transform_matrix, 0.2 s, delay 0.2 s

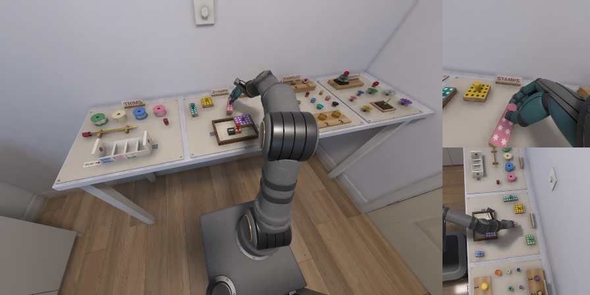R 589 -56 66, 21 55 -81, 93 -36 0, 12, tips 12 26 104, 18 51 106, 4 52 105. Camera 13 140 475, 60 -15 -79, -25 -97 0
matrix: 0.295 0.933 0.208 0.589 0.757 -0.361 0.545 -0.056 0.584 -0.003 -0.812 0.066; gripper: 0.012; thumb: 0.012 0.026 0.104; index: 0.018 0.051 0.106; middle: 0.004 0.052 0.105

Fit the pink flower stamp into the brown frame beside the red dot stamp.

matrix: 0.533 0.762 0.368 0.531 0.620 -0.648 0.443 -0.041 0.576 -0.008 -0.817 0.092; gripper: 0.000; thumb: 0.014 0.036 0.101; index: 0.017 0.043 0.104; middle: 0.004 0.049 0.104
